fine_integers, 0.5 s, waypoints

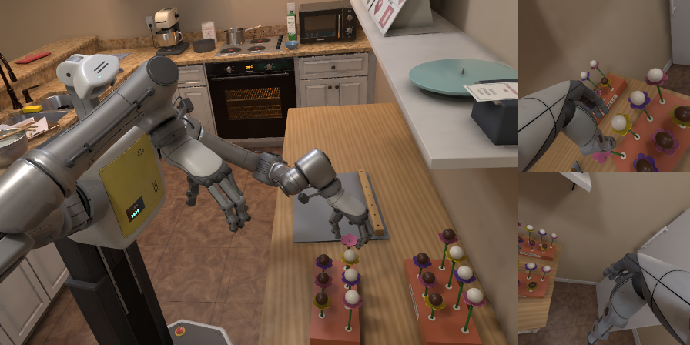R 464 -200 1348, 0 0 -100, 95 -32 0, 104, tips 9 -10 133, 25 112 135, 7 113 135, -11 113 131. L 677 106 1031, -4 3 -100, -98 20 4, 44, tips 14 -20 134, 26 -80 135, 7 -80 135, -11 -44 69. Base. Camera 754 -713 1776, -31 79 -53, 95 30 -11
46434,-20039,134762,25533,18284,24,10370,876,-998,13307,2489,11226,13491,651,11269,13534,-1137,11310,13134,67658,10629,103121,19746,-24313,-759,4384,1355,-2018,13440,2580,-8008,13537,696,-8036,13519,-1100,-4378,6950,0,0,0

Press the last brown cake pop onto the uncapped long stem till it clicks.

46397,-19849,134801,25531,18281,22,10370,877,-993,13308,2491,11221,13493,654,11266,13535,-1140,11305,13136,59095,27568,100282,19732,-24302,-785,4351,1376,-2054,13450,2577,-8030,13535,691,-7991,13530,-1101,-4309,7139,-4,-4,-3
